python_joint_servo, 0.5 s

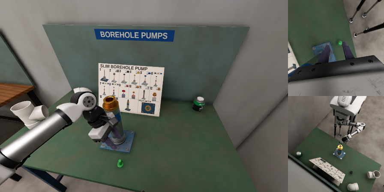R joints -104 96 77 127 56 90 73, 515 152 208, -6 -37 -93, -99 16 0, 40. Torso joints 687. Base. Head 5 36. Camera 257 8 648, 81 7 -59, 9 -100 0
arm.servo_j([-1.808, 1.680, 1.347, 2.221, 0.979, 1.567, 1.276])
arm.gripper.move(0.040)
torso.move(0.687)
base.move(0.000, 0.000, 0.000)
head.move(0.088, 0.630)

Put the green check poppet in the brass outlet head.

arm.servo_j([-1.904, 1.490, 1.629, 2.247, 1.192, 1.423, 1.281])
